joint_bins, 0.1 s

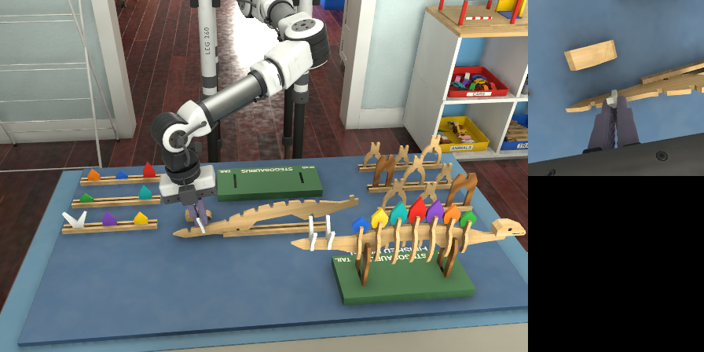R joints -18 90 106 80 92 83 117, 791 -169 62, 0 18 -98, -1 98 18, 5. Torso joints 663. Base. Camera 1569 -99 739, -81 7 -59, 8 100 1

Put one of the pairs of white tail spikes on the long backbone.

128 128 128 129 128 128 128 0 128 128 128 128
